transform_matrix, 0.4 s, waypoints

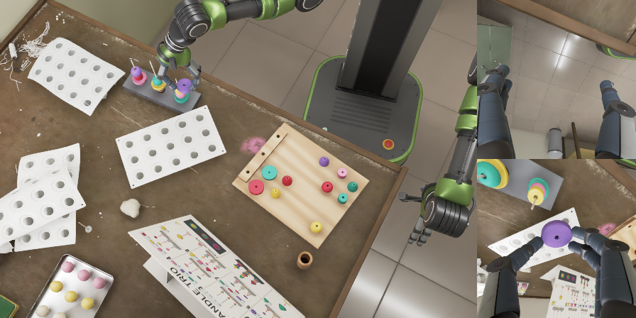R 450 -555 172, 20 13 -97, -32 94 6, 38, tips 0 -28 145, 12 29 147, -12 24 146. L 627 163 94, 0 0 -100, -100 0 0, 126, tips 0 75 145, 12 -74 147, -12 -74 147. Camera 1074 -136 1357, -35 -16 -92, -28 96 -6
right matrix: -0.925 -0.323 0.200 0.450 -0.303 0.945 0.125 -0.555 -0.230 0.055 -0.972 0.172; gripper: 0.038; thumb: 0.000 -0.028 0.145; index: 0.012 0.029 0.147; middle: -0.012 0.024 0.146
left matrix: 0.003 -1.000 -0.001 0.627 -1.000 -0.003 0.001 0.163 -0.001 0.001 -1.000 0.094; gripper: 0.126; thumb: 0.000 0.075 0.145; index: 0.012 -0.074 0.147; middle: -0.012 -0.074 0.147

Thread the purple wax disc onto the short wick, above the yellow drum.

right matrix: -0.923 -0.331 0.196 0.424 -0.313 0.942 0.118 -0.594 -0.224 0.048 -0.973 0.174; gripper: 0.023; thumb: 0.000 -0.024 0.145; index: 0.012 0.023 0.146
